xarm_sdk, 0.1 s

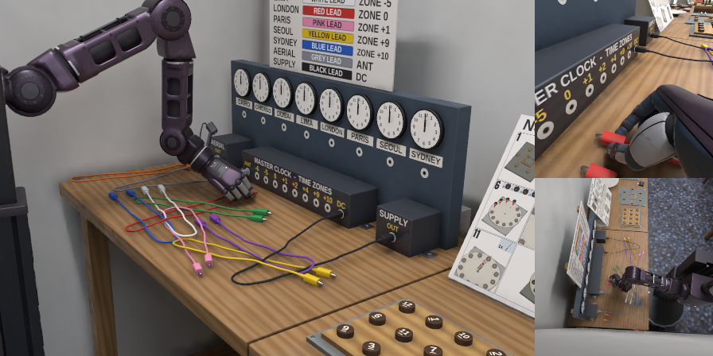R 57 -603 14, 19 -60 -78, -95 -30 -1, 2, tips 13 28 104, 13 48 105, 5 37 60, -8 34 53, -18 33 48. Base. Camera -1225 -128 492, 88 -36 -31, -38 -93 0
arm.set_servo_cartesian([57.4, -602.8, 13.7, -179.6, -39.0, -72.7])
arm.set_gripper_position(19)
arm.move_thumb(13.1, 28.1, 104.1)
arm.move_index(13.4, 48.4, 104.9)
arm.move_middle(5.1, 36.6, 59.6)
arm.move_ring(-8.2, 33.9, 53.1)
arm.move_little(-18.0, 33.2, 48.2)
base.move(0.0, 0.0, 0.0)

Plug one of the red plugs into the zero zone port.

arm.set_servo_cartesian([55.0, -606.4, 45.0, -179.5, -38.9, -73.3])
arm.set_gripper_position(0)
arm.move_thumb(14.1, 41.1, 100.1)
arm.move_index(15.4, 36.4, 101.0)
arm.move_middle(5.1, 36.6, 57.2)
arm.move_ring(-8.2, 33.9, 51.5)
arm.move_little(-17.0, 33.2, 46.6)
